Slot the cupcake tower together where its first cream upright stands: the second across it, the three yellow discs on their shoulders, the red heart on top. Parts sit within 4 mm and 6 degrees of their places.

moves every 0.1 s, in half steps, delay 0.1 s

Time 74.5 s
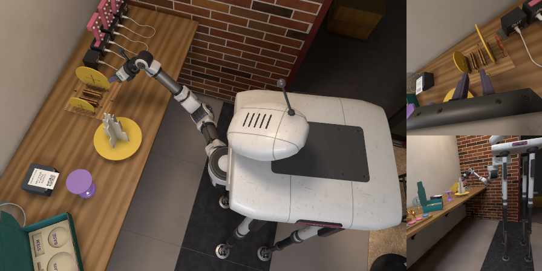C565 R401823473429570508533524591026e509831432

R450524563531488482500
R458530548529488483500
R470528532522492488500
R482522519515494492500
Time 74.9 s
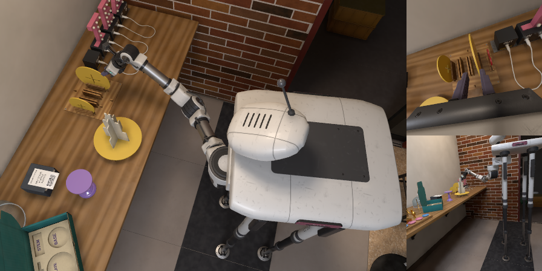C565 R393826483436575516528504596026e501822433

R495514509507498496500
hold
hold
hold
hold
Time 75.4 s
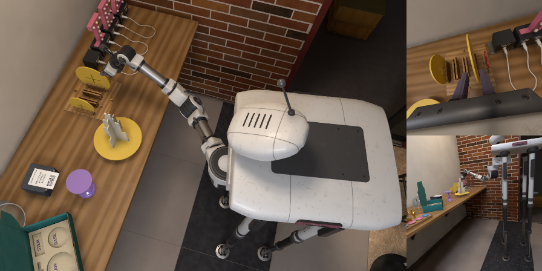C565 R391828485438576519527499596026e499821432

R493508502
R486516503
R476528505
R472534507
R468538508
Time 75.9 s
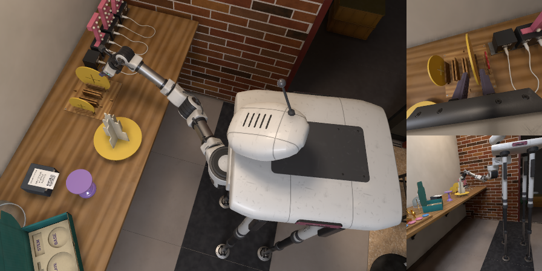C565 R388832486438576518527499596026e496821431

R469538510
R475530507
R482520505501500501474
R492510503
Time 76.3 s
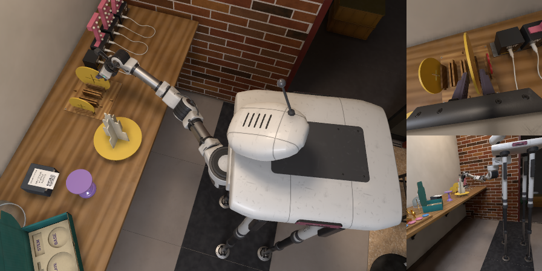C565 R383839487438576518527499596026e491820429

R496506502
hold
hold
R499502501
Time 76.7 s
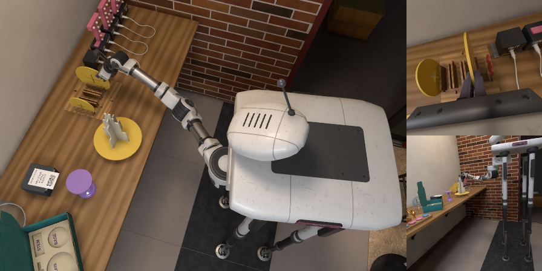C565 R381840487438576519527498596005e490820428

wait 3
R499498501
R499492501
R500478500
R500462500
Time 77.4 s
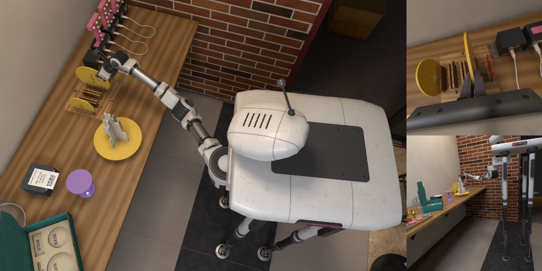C565 R381839488438576518527499596005e490819428

R501448501
R503438500500500503500
R508428497503500508500
R515420495505500513500
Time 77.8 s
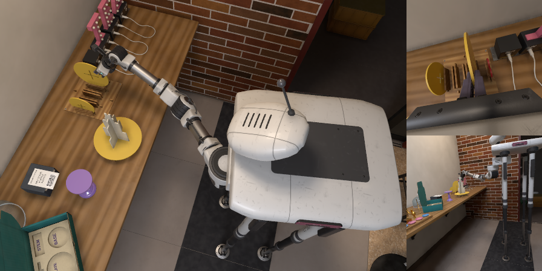C565 R382829487437575519527499596005e491814430

R524414495506500517500e533508514
R529410492505500521500
R534416490505500521500
R534422490505500521500
